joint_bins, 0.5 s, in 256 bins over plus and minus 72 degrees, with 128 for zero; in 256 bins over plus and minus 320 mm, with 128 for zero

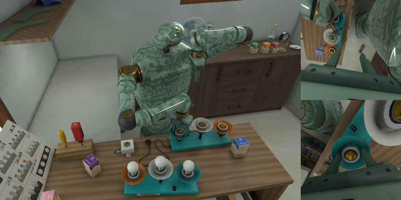R joints 89 30 -86 122 -137 115 114, 386 -83 109, 0 -1 -100, 87 50 0, 63. L joints 139 23 -82 116 -85 115 -51, 297 53 376, 0 1 -100, -94 34 0, 58. Torso joints 279. Base. Camera 1027 -581 949, -71 35 -61, 47 88 -3

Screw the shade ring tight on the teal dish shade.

142 128 113 128 143 110 39 145 128 128 128 128 128 128 128 134 128 128 128 128
